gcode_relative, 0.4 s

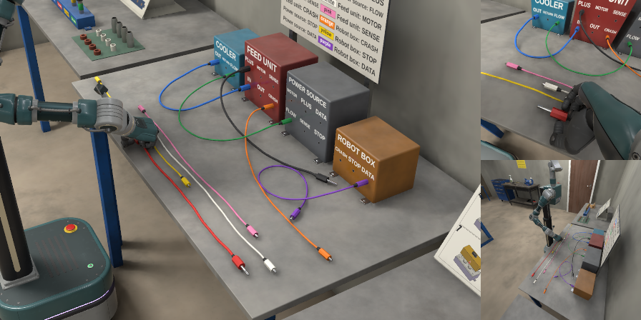R 276 -301 -1, -2 43 -90, 100 1 -1, 13, tips 17 27 106, 17 67 107, 6 43 74, -10 40 66, -21 39 60. Base. Camera -222 -1772 989, 40 72 -57, 87 -49 0

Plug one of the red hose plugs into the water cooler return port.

G91 G1 X0.0 Y0.0 Z0.0 A0.0 B0.0 C0.0 S7.0
M100 (thumb) -0.1 4.2 0.0
M100 (index) 0.9 -6.7 0.2
